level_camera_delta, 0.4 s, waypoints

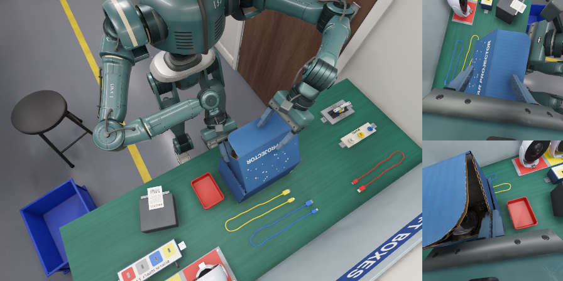R 69 721 289, 33 70 -63, -89 1 -45, 3. L 186 600 315, -37 88 -30, -50 9 86, 80. Base. Camera 897, 2 90 44, 100 -2 0

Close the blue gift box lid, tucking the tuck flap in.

R500499498500501501501 L505547493500500500468 B500500500
